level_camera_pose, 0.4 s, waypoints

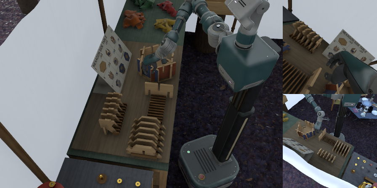R 6 1154 1101, -1 100 -4, -100 -1 9, 21, tips 15 29 124, 24 65 126, 6 65 125, -10 41 66, -21 39 59. Base. Camera 2191, -3 78 63, 100 4 0
R502789525499600496400499509021t500500500i500500500m500500500r500500500l500500500 B500500500

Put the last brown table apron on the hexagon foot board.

R506791523500600498411499454021
